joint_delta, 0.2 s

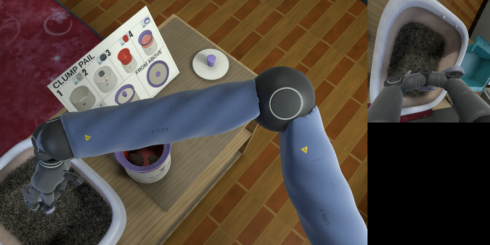R joints 123 15 -118 87 -46 42 61, 823 125 221, -7 40 -91, -40 83 39, 0, tips 0 -3 165, 15 -27 117, -15 32 178. Torso joints 531. Base. Camera 444 -28 1173, 30 -26 -92, -65 -76 0

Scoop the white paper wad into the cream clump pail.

R490475490421465612496500t500506497i500500500m500484495 B500500500
